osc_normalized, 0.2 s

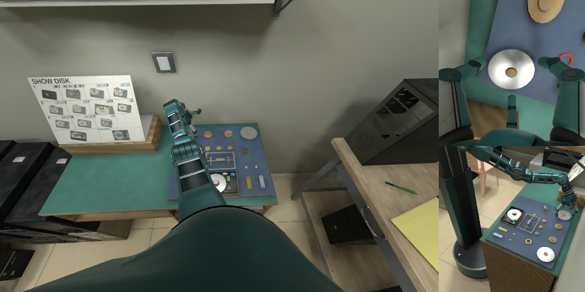R 652 261 909, 0 -1 -100, -100 -4 0, 102, tips 0 -60 153, 51 30 153, -51 30 153. Base. Head 7 54. Camera 103 9 1576, 58 7 -81, 12 -99 0

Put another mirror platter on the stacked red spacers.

[0.001, -0.001, -0.066, 0.000, 0.000, 0.000, -0.39, 0.000, 0.000, 0.000, 0.000, 0.000, 0.000, 0.000, 0.000, 0.000, 0.000, 0.000, 0.000, 0.000, 0.000]
